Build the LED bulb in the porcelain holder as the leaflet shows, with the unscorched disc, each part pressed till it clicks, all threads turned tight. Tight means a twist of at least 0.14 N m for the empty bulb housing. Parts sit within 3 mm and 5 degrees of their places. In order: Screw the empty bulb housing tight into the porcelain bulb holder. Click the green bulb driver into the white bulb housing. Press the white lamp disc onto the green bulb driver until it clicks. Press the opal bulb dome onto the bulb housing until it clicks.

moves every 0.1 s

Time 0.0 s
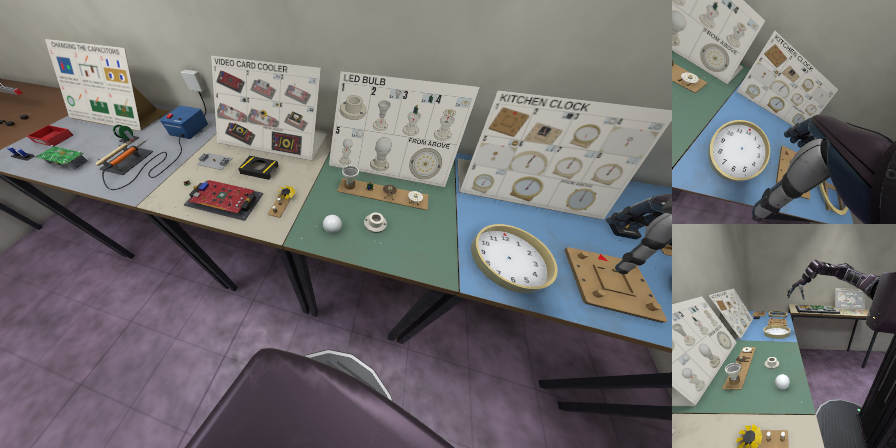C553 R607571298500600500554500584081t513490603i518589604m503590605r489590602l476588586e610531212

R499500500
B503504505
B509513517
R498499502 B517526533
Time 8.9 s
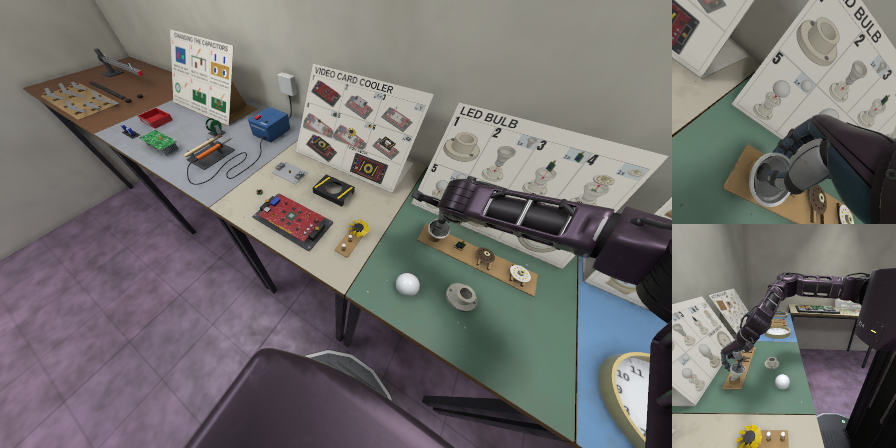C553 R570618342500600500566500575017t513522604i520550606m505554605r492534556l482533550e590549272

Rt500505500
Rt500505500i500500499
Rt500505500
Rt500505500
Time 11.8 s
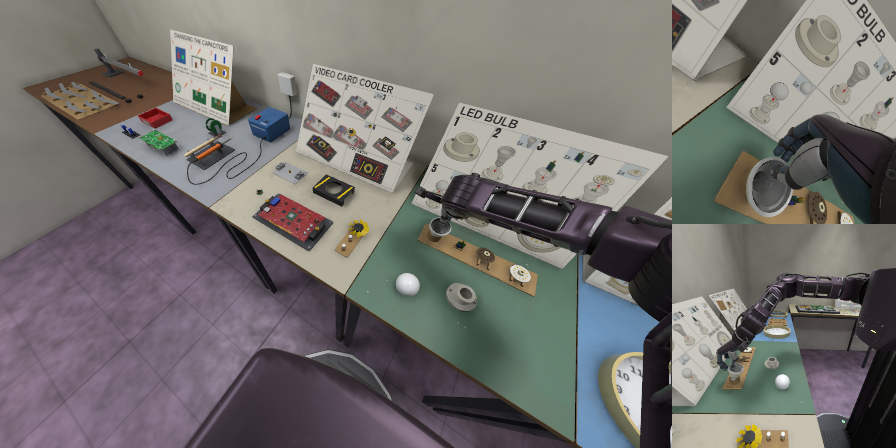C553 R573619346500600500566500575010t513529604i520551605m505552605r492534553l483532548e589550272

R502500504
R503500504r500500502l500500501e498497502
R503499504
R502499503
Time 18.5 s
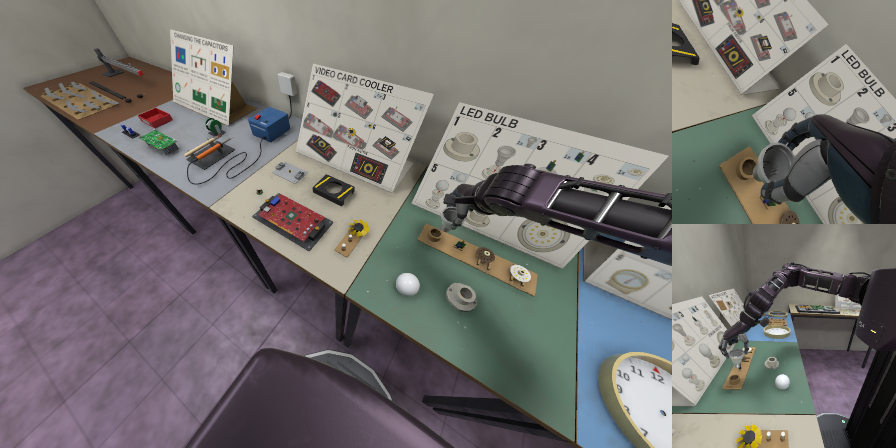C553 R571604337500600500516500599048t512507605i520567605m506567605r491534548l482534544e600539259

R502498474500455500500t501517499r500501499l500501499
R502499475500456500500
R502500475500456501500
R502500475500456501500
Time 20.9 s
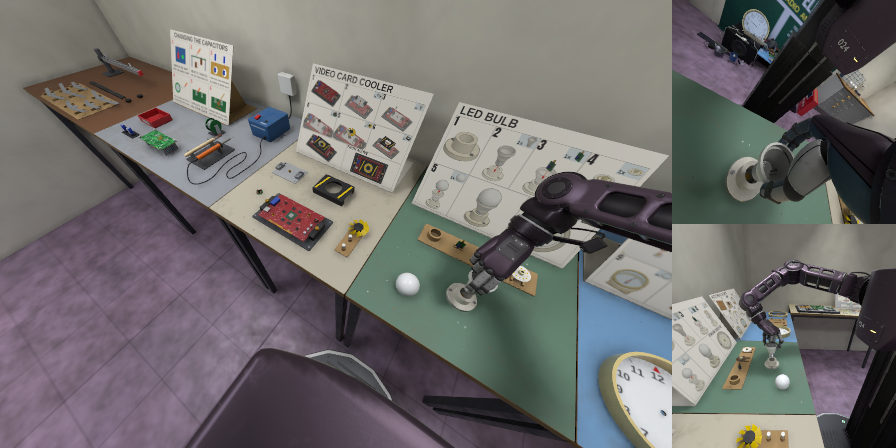C553 R576609299499600500421500439048t513507605i520567605m505567606r492536547l482535543e600536257

hold
R499502500499501499500
R499505499
R499506499
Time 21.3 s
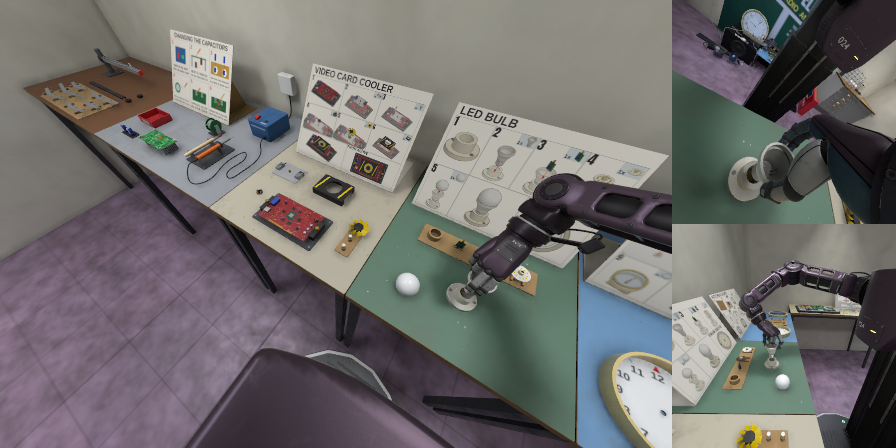C553 R576611298500600499420500440048t514507605i520567605m505567606r492536547l482535543e600537258

R499505500
R499505500t499517498i500491499m500492498r500501500
R498505500
R498505500
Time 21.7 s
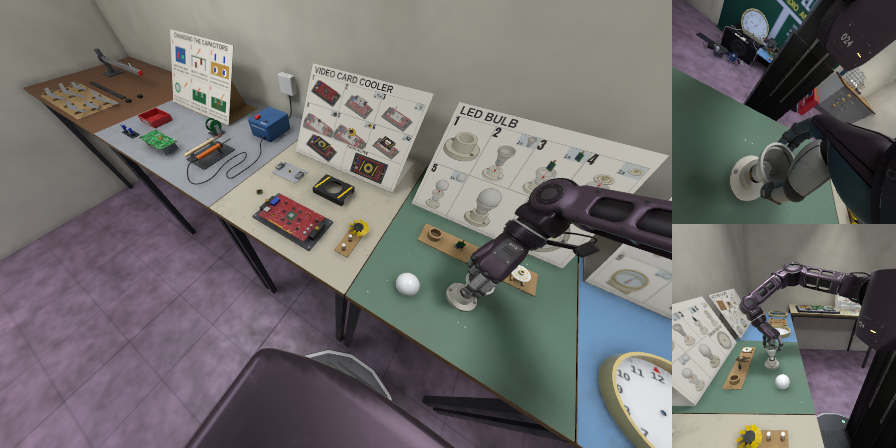C553 R575613298500600499420500440048t512507604i520566605m505567606r492536547l482535543e600538258

R499505500
R499505500
R499505499
R499504499
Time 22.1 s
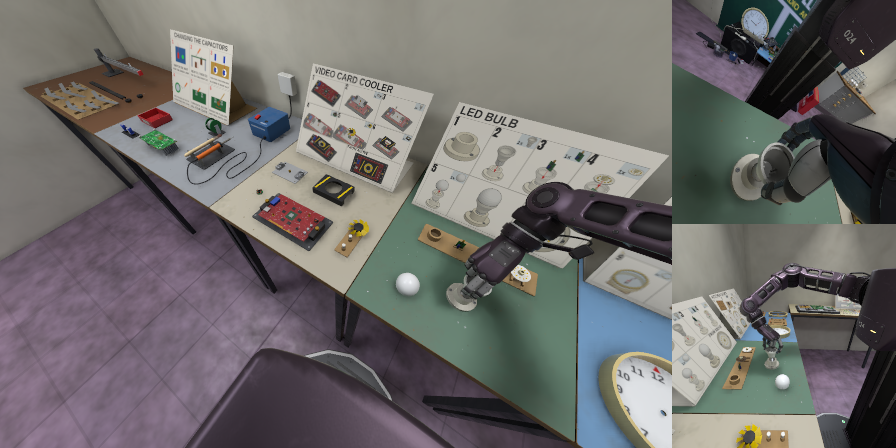C553 R575615298500600499420500440047t512507604i521567605m505567606r492536547l482535543e600540259

R499504499
R499499500
hold
hold
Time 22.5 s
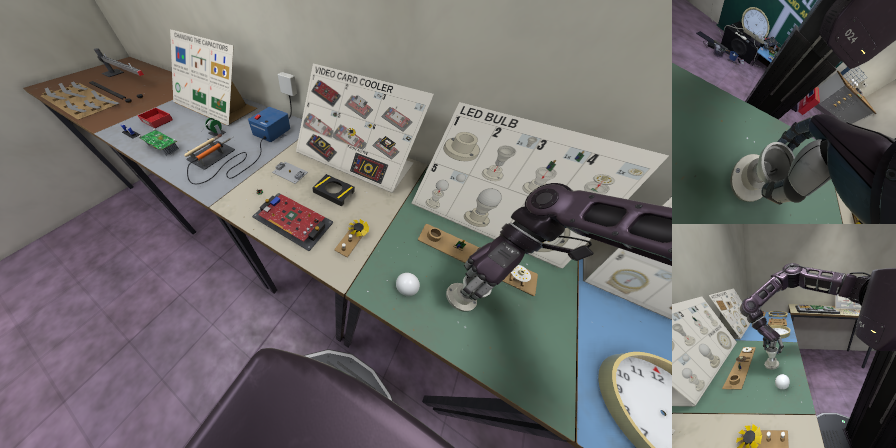C553 R575615298500600500420500440047t512508604i521567606m505568606r492536547l482535543e600540258

Rt502515499m500490498
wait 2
R500499500500522500500
R500500500500545500500e521508465
R500500500500559500500e528518447
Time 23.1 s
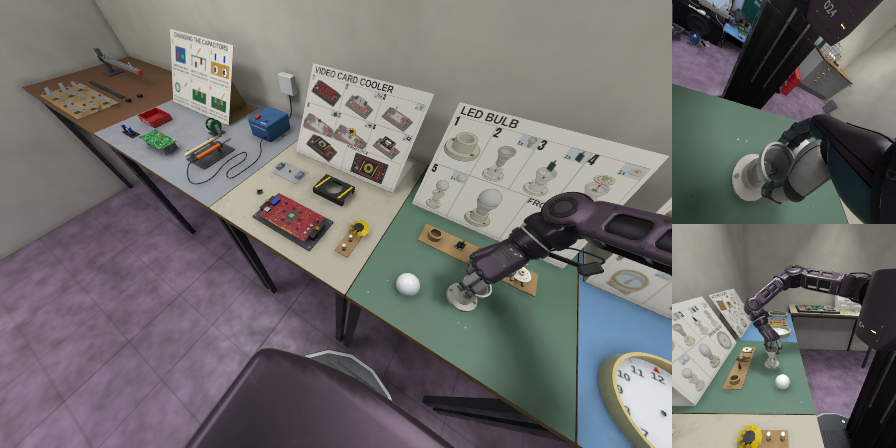C553 R576615298500600500404500473047t512508604i521567606m505568606r492536547l482535543e604541252

R500500500500561500500e525518443
R500500500500562500500
R500500500500560500500
R500500500501552500500i498490499
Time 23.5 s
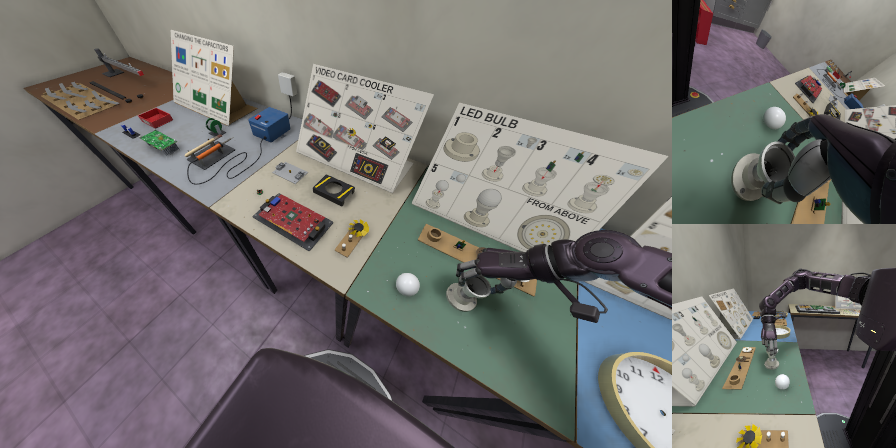C553 R576616299501600499414501550047t512508604i521567606m505568606r492536547l482535543e611544234

R500500499501543500500e502483479
R500500499501538500500
R500500499500534501500e494470502
R499500498500528501500e496479501
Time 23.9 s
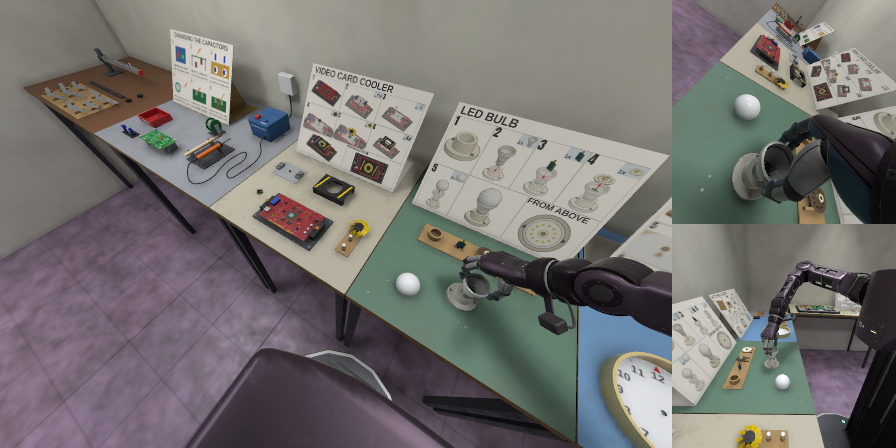C553 R576615299500600499448501585047t513508604i521568606m505568606r492536547l482535543e611534230

R498500498500524501500
R499500498500523500500e507524484
R499500499500523500500e508535482
R499500499500530500500
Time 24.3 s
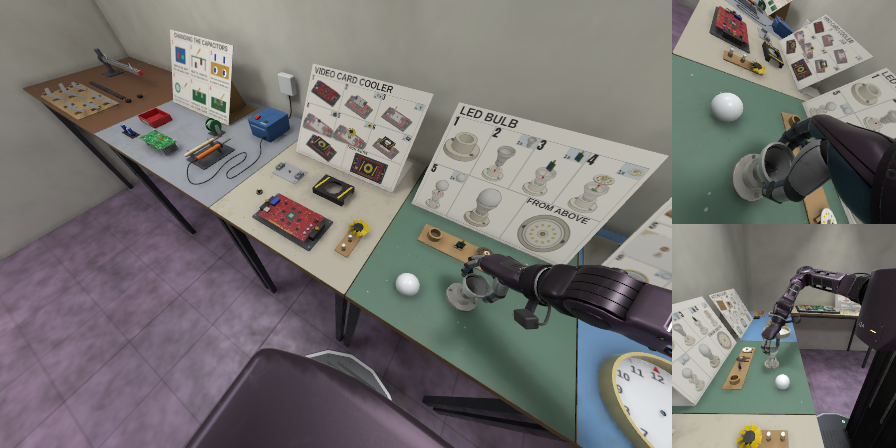C553 R575615299499600499476501597047t512508604i520568606m504568606r492536547l482535543e612540226

R499500498500544500500t503515499i498489498m501489497
R500500499500556499500
R499500499501560499500
R498500499501560500500
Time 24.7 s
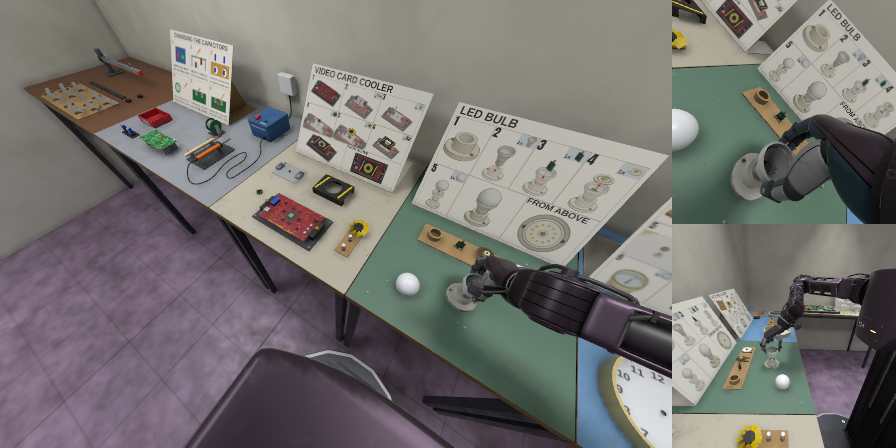C553 R576615299499600500546501589047t513508605i520568605m505568605r492536547l482535543e612550230

R496500499500558500500
R497500499500557500500e459425584
R500499498499559498500e445422580
R499499498499560498500e444451561
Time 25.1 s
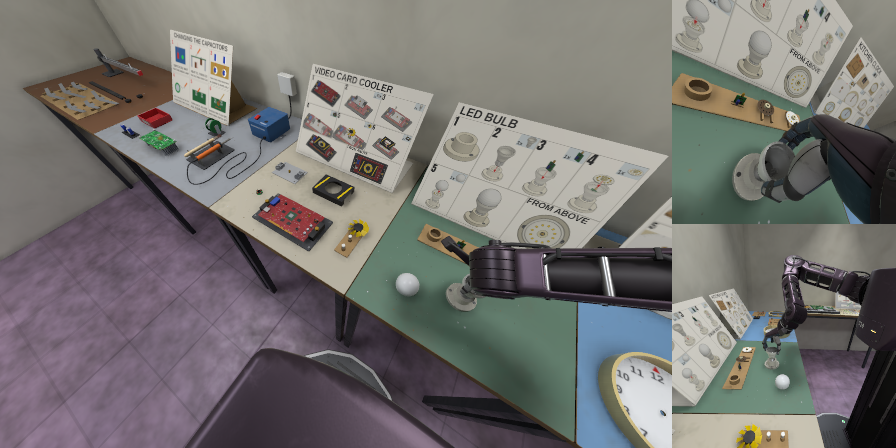C553 R576616299499600501595501530047t513509605i520568605m505569605r492536547l482535543e599532257

R499499498499562498500e446467549
R498499499499555499500e458480534
R498499499500534499500t499515499
hold
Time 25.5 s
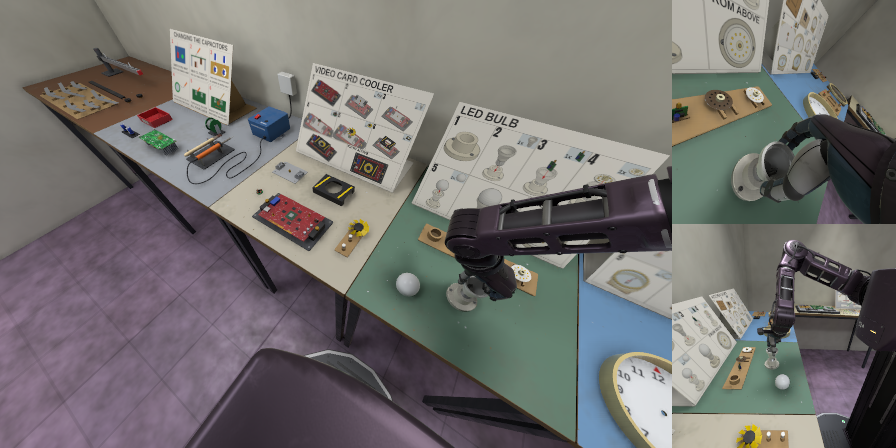C553 R576616298500600501596500471048t514508605i520568605m505568605r492536547l482535543e584523271

hold
R497499500
Rt500515499i499491499m500492499
Rt500506500i499496500m500496500
Rt500499500i500501500m500500499
Rt500497500i500502500m500502500
